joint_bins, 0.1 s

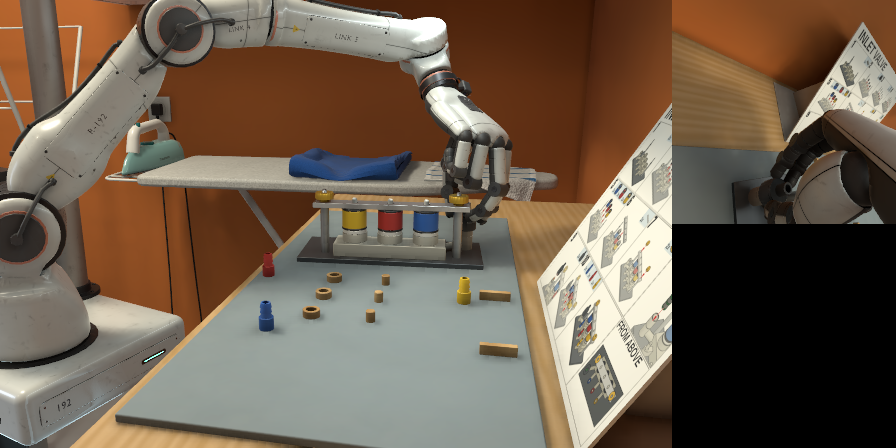R joints -53 35 63 -68 98 45, 564 446 83, -8 -18 -98, 94 -34 -1, 27, tips 21 42 177, 33 90 179, 9 89 178, -14 57 94, -30 56 84. Torso joints 368. Base. Camera 872 -499 320, -49 83 -26, 86 50 -1

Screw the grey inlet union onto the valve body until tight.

128 123 134 131 119 124 27 128 129 128 128 128 128 128 128 128 128 128 128 128 128 128 128 128 128 128
